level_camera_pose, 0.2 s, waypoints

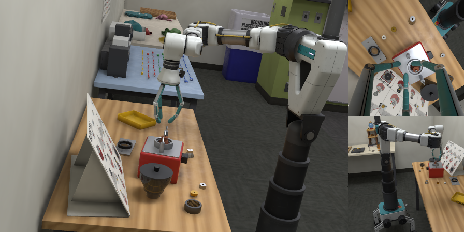R 40 572 1572, 0 100 1, 40 1 -91, 36, tips 0 -24 199, 21 12 200, -21 12 199. Base. Camera 772, 5 33 94, 99 -14 0
R510643643500600501540501409036t500500500i500500500m500500500 B500500500

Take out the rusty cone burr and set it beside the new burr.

R513644632500600501540500409036t500501500
